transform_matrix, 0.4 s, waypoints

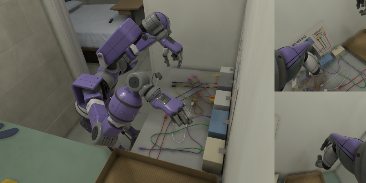R 606 -367 447, 46 -6 -89, 78 -45 43, 10, tips 17 29 107, 18 65 108, 7 43 74, -10 41 66. L 474 -29 461, 0 -4 -100, -99 11 0, 21, tips 15 -22 124, 15 -71 125, 6 -43 74, -10 -40 66. Base. Camera 724 -865 1015, -39 68 -62, 91 38 -15
right matrix: 0.426 0.781 0.456 0.606 0.890 -0.452 -0.057 -0.367 0.162 0.430 -0.888 0.447; gripper: 0.010; thumb: 0.017 0.029 0.107; index: 0.018 0.065 0.108; middle: 0.007 0.043 0.074; ring: -0.010 0.041 0.066
left matrix: -0.111 -0.994 -0.001 0.474 -0.993 0.111 -0.045 -0.029 0.044 -0.004 -0.999 0.461; gripper: 0.021; thumb: 0.015 -0.022 0.124; index: 0.015 -0.071 0.125; middle: 0.006 -0.043 0.074; ring: -0.010 -0.040 0.066
base: 0.000 0.000 0.000

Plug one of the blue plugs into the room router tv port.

right matrix: 0.427 0.781 0.456 0.607 0.890 -0.453 -0.057 -0.368 0.162 0.430 -0.888 0.448; thumb: 0.017 0.028 0.106; index: 0.017 0.065 0.108; middle: 0.007 0.043 0.075; ring: -0.010 0.041 0.065
left matrix: -0.363 -0.930 -0.064 0.453 -0.916 0.368 -0.160 0.033 0.172 0.001 -0.985 0.306; gripper: 0.020; thumb: 0.015 -0.021 0.124
